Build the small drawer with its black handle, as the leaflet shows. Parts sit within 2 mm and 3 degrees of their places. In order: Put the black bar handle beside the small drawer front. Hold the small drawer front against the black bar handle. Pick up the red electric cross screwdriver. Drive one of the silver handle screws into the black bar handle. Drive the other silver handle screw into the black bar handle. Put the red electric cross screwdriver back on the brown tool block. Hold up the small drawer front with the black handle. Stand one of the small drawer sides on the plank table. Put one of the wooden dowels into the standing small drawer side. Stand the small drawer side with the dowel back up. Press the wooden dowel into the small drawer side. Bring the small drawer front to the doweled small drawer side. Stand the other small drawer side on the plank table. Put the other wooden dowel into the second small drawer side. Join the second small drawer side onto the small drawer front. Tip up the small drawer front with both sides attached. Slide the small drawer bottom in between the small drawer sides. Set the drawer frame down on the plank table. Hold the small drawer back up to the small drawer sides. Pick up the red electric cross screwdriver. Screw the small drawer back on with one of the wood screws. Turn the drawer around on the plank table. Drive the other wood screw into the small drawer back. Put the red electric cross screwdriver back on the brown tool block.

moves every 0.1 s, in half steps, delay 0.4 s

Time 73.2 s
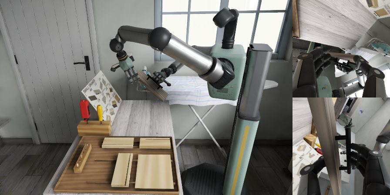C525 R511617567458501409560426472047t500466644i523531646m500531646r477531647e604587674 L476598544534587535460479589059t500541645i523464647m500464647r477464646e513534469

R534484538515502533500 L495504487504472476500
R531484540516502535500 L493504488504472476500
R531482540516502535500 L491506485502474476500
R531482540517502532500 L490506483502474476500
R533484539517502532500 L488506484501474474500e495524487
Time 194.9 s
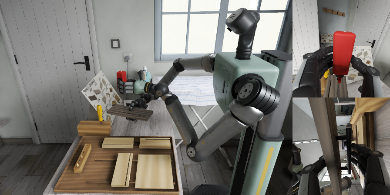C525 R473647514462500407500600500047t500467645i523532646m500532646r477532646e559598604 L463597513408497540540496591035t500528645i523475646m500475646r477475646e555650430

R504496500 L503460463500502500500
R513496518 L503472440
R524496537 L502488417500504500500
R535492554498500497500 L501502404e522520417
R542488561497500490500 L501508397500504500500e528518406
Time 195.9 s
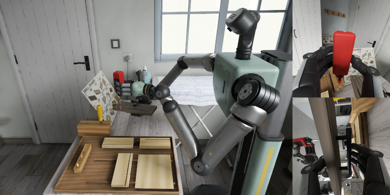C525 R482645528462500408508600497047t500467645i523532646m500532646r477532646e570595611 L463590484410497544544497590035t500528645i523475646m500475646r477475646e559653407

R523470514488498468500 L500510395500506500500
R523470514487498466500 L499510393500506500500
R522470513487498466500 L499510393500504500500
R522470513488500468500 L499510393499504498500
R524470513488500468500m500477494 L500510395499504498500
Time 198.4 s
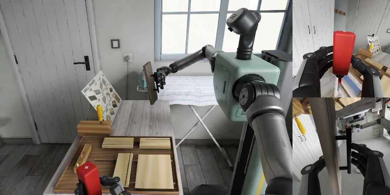C525 R510609549466501406591478466047t500467645i523532646m500532646r477532646e614578621 L460607341423500564564498577035t500528644i523475646m500475646r477475646e584606336

R515480510491500482500 L500500453
R517476513490498476500 L502502457500502500500
R521474515489498469500i500478494 L504498467
R524474516489500467500 L503498486
R524472516489500467500
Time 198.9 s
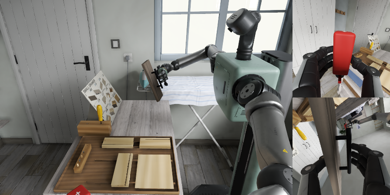C525 R513605551466501406586459468047t500467645i523532646m500532646r477532646e619578620 L460609325425500566566498575035t500528644i523475646m500475646r477475646e575595335

R524470516488500468500t500535486 L502496503
R522472517488500468500
R522472517488500468500e522508494 Le498498501
R523472514487498466500
R523472514489498467500t500536486
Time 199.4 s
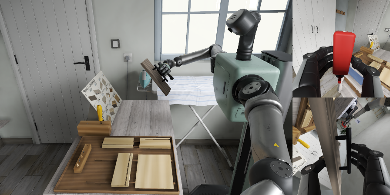C525 R518599555467502406571434474047t500467645i523532646m500532646r477532646e625577619 L460609321425500566566498575035t500528644i523475646m500475646r477475646e572592336

R522472517489498467500
R522470517488500468500
R524472516488500468500
R524472516489500467500
R524472516489500467500
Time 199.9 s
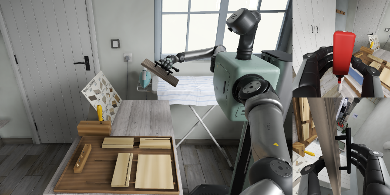C525 R524591560468502405542411483047t500466645i523531646m500531646r477531646e633578617 L460610321425500566566498575035t500528644i523475646m500475646r477475646e572592336

R522472517488500465500
R520474514489500469500
R516480511492500479500
R511488507495498487500
R505492504
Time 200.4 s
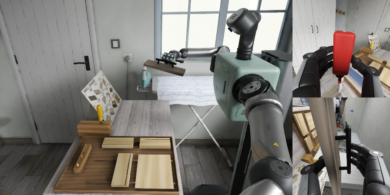C525 R530583564468502405511401494047t500466645i523531646m500531646r477531646e639580615 L460609321425500566566498575035t500528644i523475646m500475646r477475646e571592336

hold
R503498501
hold
Rr500480495
hold
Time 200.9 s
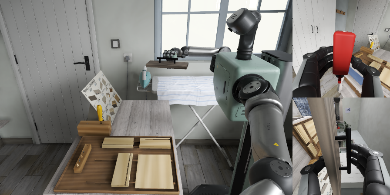C525 R532580565469502405499400498047t500466645i523531646m500531646r477531646e640581614 L460609321425500566566498575035t500528644i523475646m500475646r477475646e571592336

L505496504
L506496506
hold
hold
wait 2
B500500498
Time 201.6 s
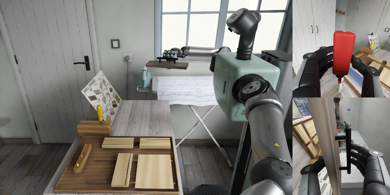C525 R532581565469502405500400498047t500466645i523531646m500531646r477531646e641581614 L460610321425500566566498575035t500528644i523475646m500475646r477475646e572592336

B500500491
B499500481
L502496503 B499500471
B499500461
B499500452
B499499444
B499499437
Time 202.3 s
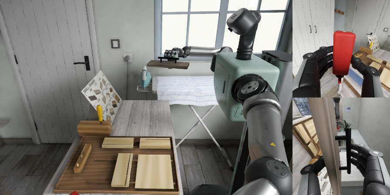C525 R536581568465502406499400498047t500466645i523531646m500531646r477531646e648581613 L454610328428500569569498572035t500528644i523475646m500475646r477475646e565592338

B498500431
B498500426
B498500423
Ri500479495 B498500421
B498500423
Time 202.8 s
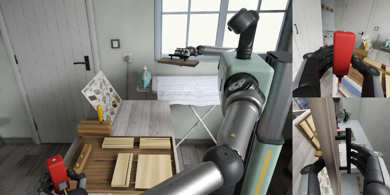C525 R558581585446502416499400498047t500466645i523531646m500531646r477531646e679581604 L428610366444500583583498556035t500528644i523475646m500475646r477475646e537592355

B498499424
B498499426
B498500431
B498500437
B499500444
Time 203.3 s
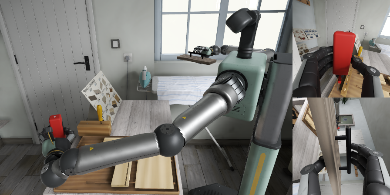C525 R594581598424502435499400499047t500466645i523531646m500531646r477531646e716581581 L406609428471500596596498529035t500528644i523475646m500475646r477475646e506592385

B499500453
B499500461
B499500470
R503498498 B500500480
B500500491
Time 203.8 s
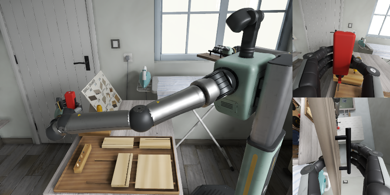C525 R627581601410502456498400499047t500466645i523531646m500531646r477531646e739581556 L402609482495500600600498505035t500528644i523475646m500475646r477475646e490592414

hold
hold
hold
hold
hold
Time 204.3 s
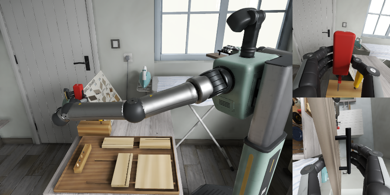C525 R637581601407502463498400499047t500466645i523531646m500531646r477531646e744581549 L404609500503500600600498497035t500528644i523475646m500475646r477475646e486592423

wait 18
L505500509
L507506519
L507514531503502501500
L508518537
L508520533
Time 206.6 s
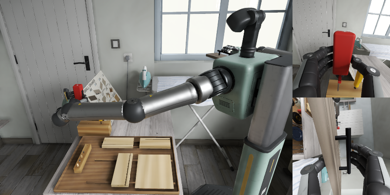C525 R637581601407502463498400499047t500466645i523531646m500531646r477531646e744581549 L404610499503500600600498497035t500528644i523475646m500475646r477475646e486592423

L506522522
L504520511
L504514502
L503506498
hold
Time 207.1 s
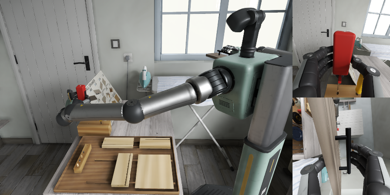C525 R637581601407502463498400499047t500466645i523531646m500531646r477531646e744581549 L405615508504499600600499496035t500528644i523475646m500475646r477475646e486596427

hold
L503496498500502500500
hold
hold
hold
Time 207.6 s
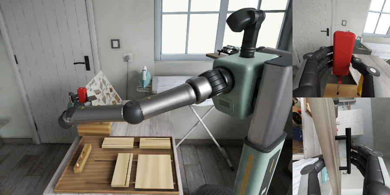C525 R637581601407502463498400499047t500466645i523531646m500531646r477531646e744581549 L405618509503499600600499497035t500528644i523475646m500475646r477475646e486597429

hold
hold
hold
hold
hold
hold
hold
hold
hold
hold
hold
hold
hold
hold
hold
hold
Rt500537485
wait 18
L503504498
L503512498
L503516498
L503518498
L503518498
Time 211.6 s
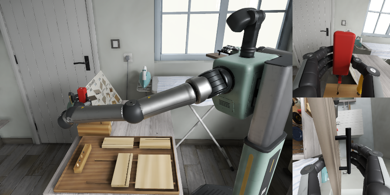C525 R637581601407502463498400499047t500466645i523531646m500531646r477531646e744581549 L405618509504499600600499496035t500528644i523475646m500475646r477475646e485597429

L502516499
L502508499
hold
hold
hold
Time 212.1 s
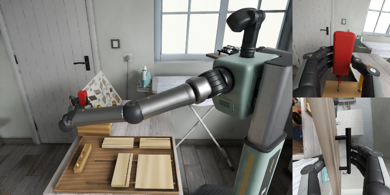C525 R637581601407502463498400499047t500466645i523531646m500531646r477531646e744581549 L405624509504499600600499496035t500528644i523475646m500475646r477475646e485599431

hold
L504506500
L504518500
L503532498
L502538499
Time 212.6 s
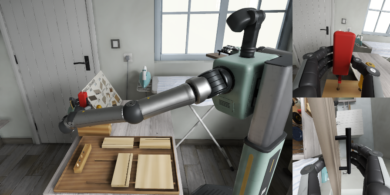C525 R637581601407502463498400499047t500466645i523531646m500531646r477531646e744581549 L405625509504499600600499496035t500528644i523475646m500475646r477475646e485599433

L503536501
L503528498
L503518498
L503510498t500473490i500515496m500516495r500515495
L503502498t500490498i500505499m500506499r500505499
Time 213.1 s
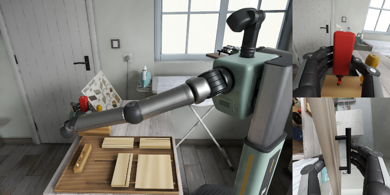C525 R637581601407502463498400499047t500466645i523531646m500531646r477531646e744581549 L405634509504499600600498496035t500528644i523475646m500475646r477475646e485603439

Lt500501500i500499500m500499500r500500501
Lr500499500
hold
Lt500500499i500499500m500499500
Rm500479494 Lt500502500i500497500m500497500r500498500
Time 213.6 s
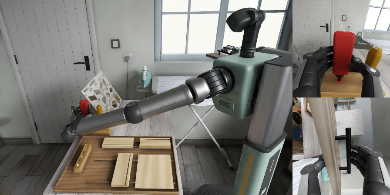C525 R637581601407502463498400499047t500466645i523531646m500531646r477531646e744581549 L405638509504499600600498496038t500529645i523474647m500474647r477473647e485605442

Lt500507500i500491500m500492500r500493500
Lt500510500i500490500m500491500r500490500
Lt500507500i500493500r500493500
Lt500503500
hold
hold
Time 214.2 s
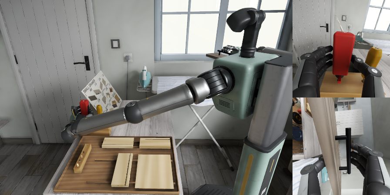C525 R637581601407502463498400499047t500466645i523531646m500531646r477531646e744581549 L405638509504499600600498496051t500536645i523466647m500467647r477467647e485605442

hold
hold
L502498499
hold
L500498500
L502498499
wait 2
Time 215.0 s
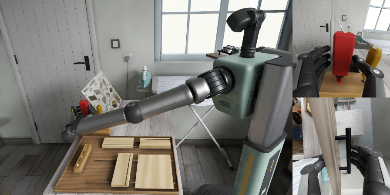C525 R637581601407502463498400499047t500466645i523531646m500531646r477531646e744581549 L405638509504499600600498496057t500539645i523464647m500463647r477464647e485605442

hold
hold
Rr500481496 L502498499
hold
hold
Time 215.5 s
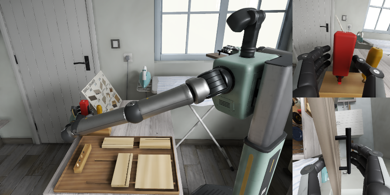C525 R637581601407502463498400499047t500466645i523531646m500531646r477531646e744581549 L405638509504499600600498496057t500539645i523464647m500463647r477464647e485605443

Rr500480495
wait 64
L502496496
L502494485
L501492467
L500486449
L501482436
L511476428
